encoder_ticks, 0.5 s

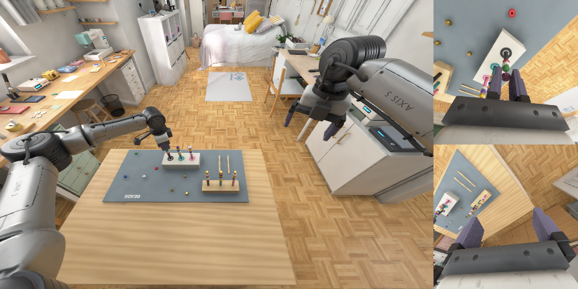R joints 111 5 -97 54 -70 98 -131, 624 -13 431, 0 0 -100, 0 -100 0, 94. L joints 77 73 -87 92 86 -81 -14, 491 507 162, 0 0 -100, 55 84 0, 17. Torso joints 377. Base. Camera 226 41 704, 56 35 -75, 53 -85 0
3314,2106,939,2664,1257,3163,559,94,2929,2877,1060,3092,3028,1125,1885,17,377,0,0,2048

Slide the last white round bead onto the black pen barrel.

3314,2106,939,2664,1257,3163,559,94,2913,2873,1056,3086,3022,1145,1885,28,377,0,0,2048
